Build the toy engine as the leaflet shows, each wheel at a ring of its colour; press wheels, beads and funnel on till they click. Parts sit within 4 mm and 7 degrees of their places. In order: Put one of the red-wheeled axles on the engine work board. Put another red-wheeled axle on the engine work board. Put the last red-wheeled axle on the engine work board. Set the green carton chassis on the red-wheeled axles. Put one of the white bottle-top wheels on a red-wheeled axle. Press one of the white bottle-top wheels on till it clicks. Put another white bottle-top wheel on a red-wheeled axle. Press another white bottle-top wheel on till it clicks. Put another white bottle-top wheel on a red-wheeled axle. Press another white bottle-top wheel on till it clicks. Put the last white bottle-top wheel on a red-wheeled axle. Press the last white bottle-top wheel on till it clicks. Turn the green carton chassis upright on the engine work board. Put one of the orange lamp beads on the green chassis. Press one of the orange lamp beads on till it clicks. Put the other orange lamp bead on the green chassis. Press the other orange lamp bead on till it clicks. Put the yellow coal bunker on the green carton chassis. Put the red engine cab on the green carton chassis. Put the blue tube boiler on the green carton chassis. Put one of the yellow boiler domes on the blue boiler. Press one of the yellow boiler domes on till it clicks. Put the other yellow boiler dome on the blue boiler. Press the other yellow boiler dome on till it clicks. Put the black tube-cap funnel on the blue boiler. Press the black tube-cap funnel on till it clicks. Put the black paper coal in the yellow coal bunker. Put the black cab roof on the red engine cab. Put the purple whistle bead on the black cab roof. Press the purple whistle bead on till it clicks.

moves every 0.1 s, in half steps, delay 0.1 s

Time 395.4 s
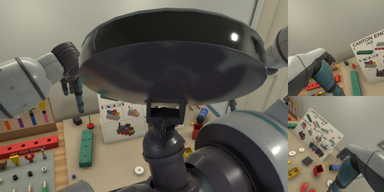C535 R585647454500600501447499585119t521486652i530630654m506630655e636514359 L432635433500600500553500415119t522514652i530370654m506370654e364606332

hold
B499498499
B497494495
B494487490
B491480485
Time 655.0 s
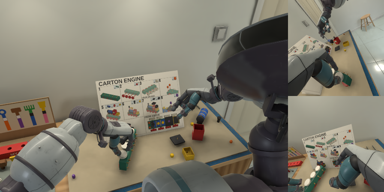C535 R539657446430566473483521596034t522520654i521595655m509555592e694622413 L479681410502600504423505436009t522459653i527417656m508444602e402648296

L500500500495500503500t501494500i503508500m500501505
L501500502491500505500i502508500m500501505
L502500503493500504500i500509499m499501505
Lm499501505
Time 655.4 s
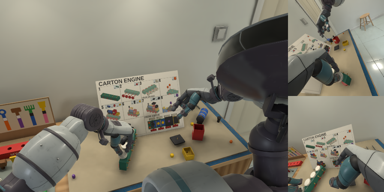C535 R539657446430566473483521596034t522520654i521595655m509555592e694622413 L479681410500600500423500436000t523453653i530427656m508445608e403649300

L500500500m500501505
Lm500501505
Lm500501505
Lm500501505
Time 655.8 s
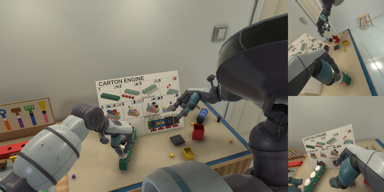C535 R539657446430566473483521596034t522520654i521595655m509555592e694622413 L479681410500600500423500436000t523453653i530432655m508446615e403649300

Lm500500505
Lm500500505
Lm500504503
Lm500499505
Lm500499506
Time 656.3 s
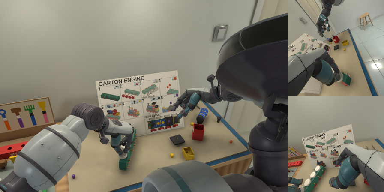C535 R539657446430566473483521596034t522520654i521595655m509555592e694622413 L479681410500600500423500436000t523453653i530432655m508447621e403649300

Lm500497507
Lm499498506
Lm499498506
Lm500498505
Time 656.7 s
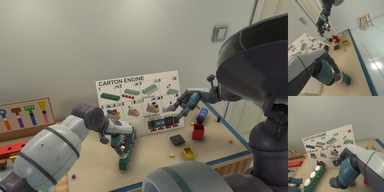C535 R539657446430566473483521596034t522520654i521595655m509555592e694622413 L479681410500600500423500436000t523453653i530432655m507446629e403649300

Lm500498505
Lm501498505
Lm500498505
Lm500498505
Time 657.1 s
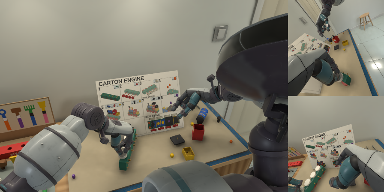C535 R539657446430566473483521596034t522520654i521595655m509555592e694622413 L479681410500600500423500436000t523453653i530432655m507443636e403649300

Lm500498505
Lm499498505
Lm499498505
Lm499497505
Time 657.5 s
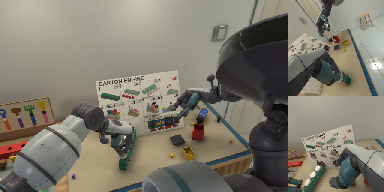C535 R539657446430566473483521596034t522520654i521595655m509555592e694622413 L479681410500600500423500436000t523453653i530432655m507441642e403649300

Lm500497505
Lm500497505
Lm500496504
Lm499496504
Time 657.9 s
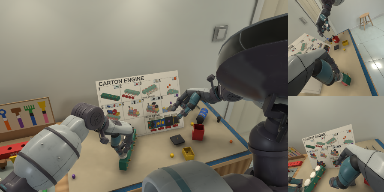C535 R539657446430566473483521596034t522520654i521595655m509555592e694622413 L479681410500600500423500436000t523453653i530432655m506436650e403649300

Lm499496504
hold
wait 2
L500502496
L498506492
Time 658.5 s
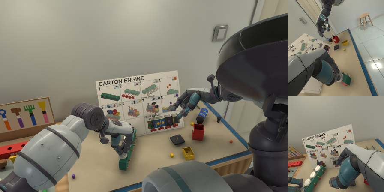C535 R539657446430566473483521596034t522520654i521595655m509555592e694622413 L479681410500600500423500436001t523453653i530432655m505432654e403649300

L499508494
L499508498
L500510500
L500510500
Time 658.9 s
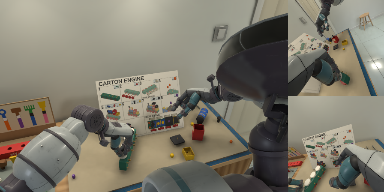C535 R539657446430566473483521596034t522520654i521595655m509555592e694622413 L479682409500600500423500436001t523453653i530432655m505432654e403649298

L500510500t499499500
Lt499498500
Li500499500
Lt499497500
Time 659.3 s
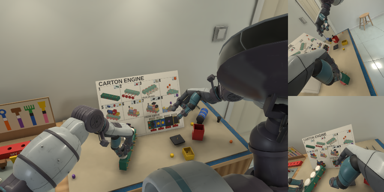C535 R539657446430566473483521596034t522520654i521595655m509555592e694622413 L479682409500600500423500436000t523453654i530432655m505432654e403649298

Lt498497500i500498500
L498512501m501500501
L498516501
L498520501t498500499i500500501
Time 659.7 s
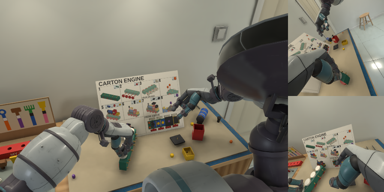C535 R539657446430566473483521596034t522520654i521595655m509555592e694622413 L479682409500600500423500436000t522452654i530432654m506432654e403649298

L498522501t498501498m500498501
L498526501t499504497i500501501m499495502
L498528501t499505498i500497502m498493503
L497530499t500503500i501494503m498490504
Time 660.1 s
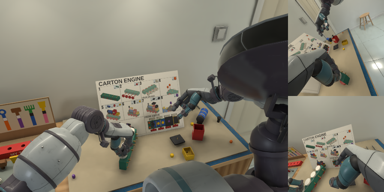C535 R539657446430566473483521596034t522520654i521595655m509555592e695622413 L479683409500600501423501436000t520454651i530436654m506434653e403649298

L496532500t500499502i501489503m498487505
Lm499486505
Li501491501m500486506
Li501491501m501488506
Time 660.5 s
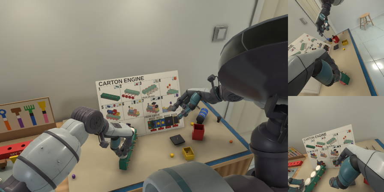C535 R539657446430566473483521596034t522520654i521595655m509555592e694622413 L479683409500600502423501436001t520453653i530435654m505430654e403649298

Lt501498500i501490501m502492505
Li500488502m501495504
Li499488504m501498504
L498530497t501497499i498496502m499501503
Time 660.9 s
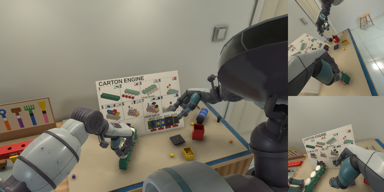C535 R539657446430566473483521596034t522520654i521595655m509555592e694622413 L479683409500600502423501436002t520453653i530431653m507430654e403649298

L498520497i498504500m499503502
L499510498i499508499m498500503
L499500498t502495499i500509499m498498503
L499492498
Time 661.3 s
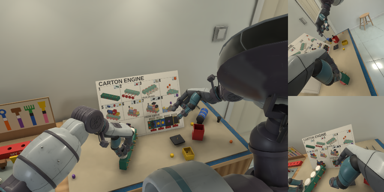C535 R539657446430566473483521596034t522520654i521595655m509555592e695622413 L479683409500600501423501436000t521453653i528435654m506435655e403649298

L499490498t501500500i501496501m501494499
L500490500m502492499
Lm501499498
hold
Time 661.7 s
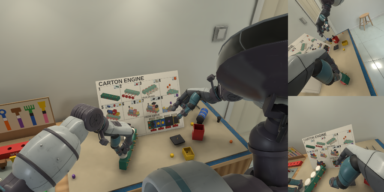C535 R539657446430566473483521596034t522520654i521595655m509555592e694622413 L479681409500600500423500436001t522452653i529432655m506428655e403648299

Lm500504499
hold
Lt500504500i497498500m501513486
Lt500507500i495493500m502519453
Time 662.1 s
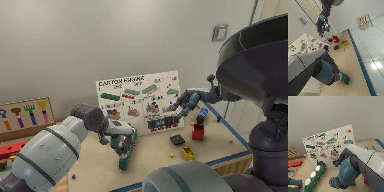C535 R539657446430566473483521596034t522520654i521595655m509555592e694622413 L479681409500600500423500436000t522452653i529432655m506434651e403648299

Lt500510500i495490500m502513444
Lt500511500i496488500m501500461
Lt499512500i497489500m501497484
Lt500512500i498489500
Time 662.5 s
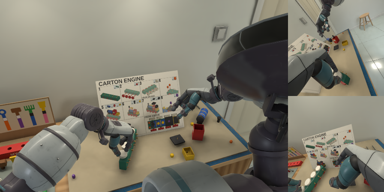C535 R539657446430566473483521596034t522520654i521595655m509555592e694622413 L479681409500600500423500436009t522463653i524421655m508447598e403648299

Li499492500m500500497
hold
hold
Lm500499498
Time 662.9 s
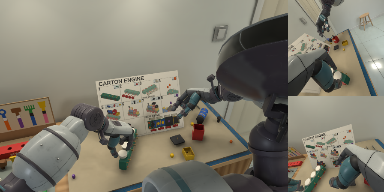C535 R539657446430566473483521596034t522520654i521595655m509555592e694622413 L479681409500600500423500436024t521473653i522411655m508446594e403648299

hold
L500504504505500497500m500500499
L499510510509500495500
L498516505507500496500
L498518501503500498500
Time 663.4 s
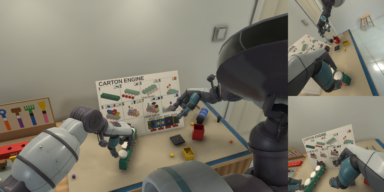C535 R539657446430566473483521596034t522520654i521595655m509555592e694622413 L479682410502600504423504436024t521473653i522411655m508446593e403649297

L500518500e498498492
L500518500
L500512500
hold
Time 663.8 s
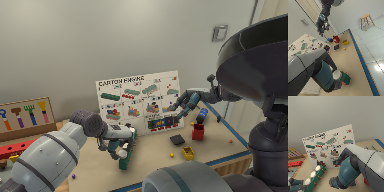C535 R539657446430566473483521596034t522520654i521595655m509555592e694622413 L479686410502600505423505436024t521473653i522411655m508446593e403649296

hold
L500500500
Lt500499500i500501500
Lt500496500i500504500
hold
Lt500496500i500505500
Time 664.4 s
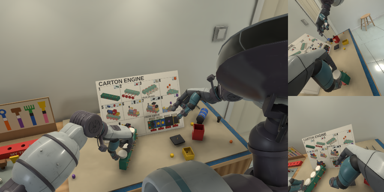C535 R539657446430566473483521596034t522520654i521595655m509555592e694622413 L479686410502600505423505436020t522470653i522414655m508446593e403649296

Lt500496500i499500500
Lt500498500i500503500
Lt500496499i501506499m500500496
Li501507498
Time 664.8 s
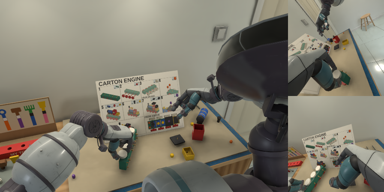C535 R539657446430566473483521596034t522520654i521595655m509555592e694622413 L479686410502600505423505436019t522469653i522414655m508446593e403649296

Lt500494499i501508498m500500496
Li501507499m500500496
Lt501492499m500500496
Lm500500496
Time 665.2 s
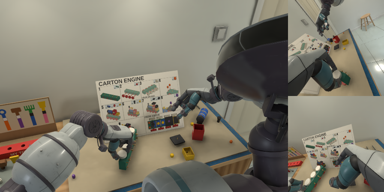C535 R539657446430566473483521596034t522520654i521595655m509555592e694622413 L479686410502600505423505436018t521469653i523416655m509446587e403649296

Lm500500496
L500494500m500500496
L500490500m500500496
L500492500
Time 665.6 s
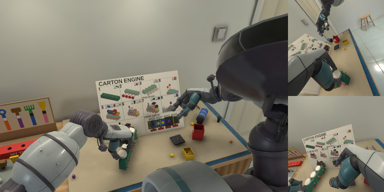C535 R539657446430566473483521596034t522520654i521595655m509555592e694622413 L479685410502600505423505436018t522469653i523415655m509446581e403649296

Lm500499498
hold
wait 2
L500504500
L500510500
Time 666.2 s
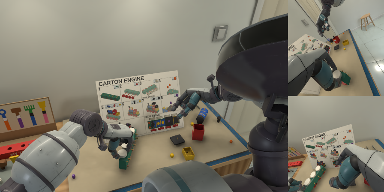C535 R539657446430566473483521596034t522520654i521595655m509555592e694622413 L479684410502600505423505436018t522469653i523415655m509445579e402649296

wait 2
L500500500
hold
Lt501495499i501506499m500500499
Lt500498500i500502500m500500499
Lt500501500i500499500m500500501
Lm500500501
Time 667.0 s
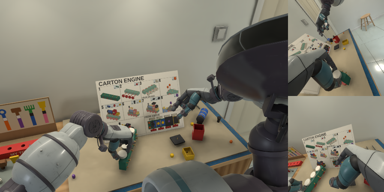C535 R539657446430566473483521596034t522520654i521595655m509555592e694622413 L479686410502600505423505436019t522469653i523415655m509445579e403649296

Lt500501500i500499500
Lt500501500i500499500
Lt500503500i499497500
Lt500507500i499493500m500501504
Lt500509500i499491500m500500507
Lm500501509
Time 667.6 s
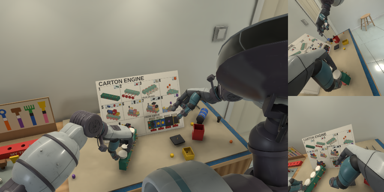C535 R539657446430566473483521596034t522520654i521595655m509555592e694622413 L479686410502600505423505436025t521473653i522411655m509445580e403649296

Lm500500507
Li500499499m500500506
hold
hold
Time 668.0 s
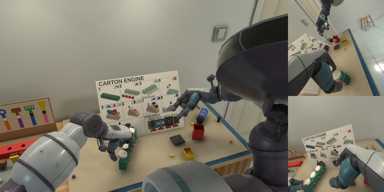C535 R539657446430566473483521596034t522520654i521595655m509555592e694622413 L479686410502600505423505436034t521480653i522404655m509446590e403649296

L500498500m500500501
L500488500
L500478500
L500468500
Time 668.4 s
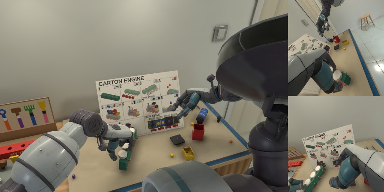C535 R539657446430566473483521596034t522520654i521595655m509555592e694622413 L479683410502600505423505436035t521480653i522404654m509446592e402649296

L500466500
L500478500
L500492500
hold
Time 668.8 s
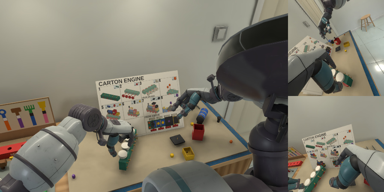C535 R539657446430566473483521596034t522520654i521595655m509555592e694622413 L479679410502600505423505436035t521480653i522404654m509446592e402647297

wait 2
Lt500504500i501495501m500500505
Lt500514501i504487502m499497525
Lt500525500i508475501m498472550
Lt500527499i507473498m500434554
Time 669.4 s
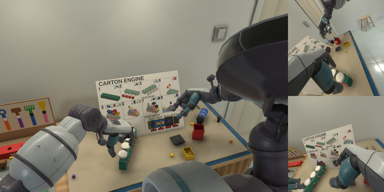C535 R539657446430566473483521596034t522520654i521595655m509555592e694622413 L479679410502600505423505436047t521488654i524395656m508446608e402647297

Lt500521498i507481498m501436536
Li505490498m503456513
Lm502478501
Lm501489499
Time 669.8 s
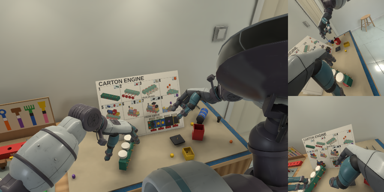C535 R539657446430566473483521596034t522520654i521595655m509555592e694622413 L479679410502600505423505436118t521513652i532370654m509378656e402647297

L498500501t500499500i501504501m500501498
L495492507t500495501i500508501m500508499
L487480514498500501500t500492501i500510501m500511500
L480462525496500500500t500490501i500510500m500511500
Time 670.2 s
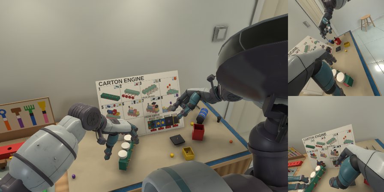C535 R539657446430566473483521596034t522520654i521595655m509555592e694622413 L478678411502600505423505436113t521510653i533376655m509378654e402647297

L471448535494498501500t500490500i500510500m500511500
L464432546492498502500t500489500i500510500m500511500
L462424551491500505500t500489500i500511500m500511500
L467428551487504505500t500489500i500511500m500511500
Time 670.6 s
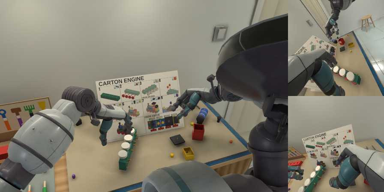C535 R539657446430566473483521596034t522520654i521595655m509555592e694622413 L472666419501600500424501435087t522497653i533389655m509391654e402646306

L474440547483508507500t500489500i500511500m500511500
L485454543480514509500t500489500i500511500m500511500
L494464538475518509500t500489500i500511500m500505500
L504474535472522511500t500490500i500505500m500505500
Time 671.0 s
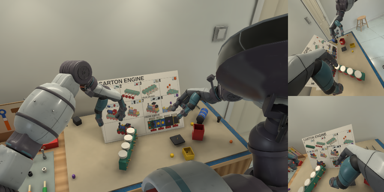C535 R539657446430566473483521596034t522520654i521595655m509555592e694622413 L467653429495599485418487444057t521482653i533405655m509406654e407641331

L507478533470524512500t500502500i500501500m500500501
L511482531470524512500t500499500i500502500m500504500e534456596
L511484531469524511500m500501500e530438584
L510484529469524511500t500495500m500502500e528422578
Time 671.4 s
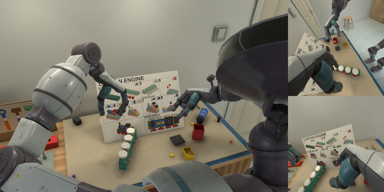C535 R539657446430566473483521596034t522520654i521595655m509555592e694622413 L468649434483592465412471464051t521480653i533408655m509408655e414632351

L510484529470524512500t500498500m500501500e531418575
L511484528472524511500t500495499i500503499m500503499e536420572
L511484528472524511500t500498500i501500500m500500499e542422570
L510482529472524511500m500499500e549418571
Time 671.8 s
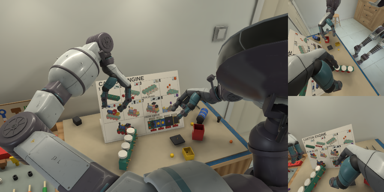C535 R539657446430566473483521596034t522520654i521595655m509555592e694622413 L469645439471583452410459484045t522476653i533410654m509410654e419619363

L511486528471524510500i500498500e555408568
Re500492500 L513486523474522508500e551400554
L510488513482518505500e543412540
L509492500493514499500e520448514
